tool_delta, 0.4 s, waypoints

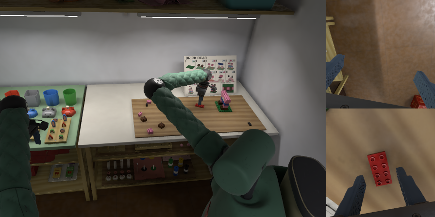R 326 1017 1534, 0 100 0, -33 0 -94, 49. L -474 745 713, 0 100 0, -18 0 -98, 110. Base. Camera 1071, 3 58 81, 100 -6 0

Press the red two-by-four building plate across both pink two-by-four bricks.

R499499514500500499500 L500500500 B500500500
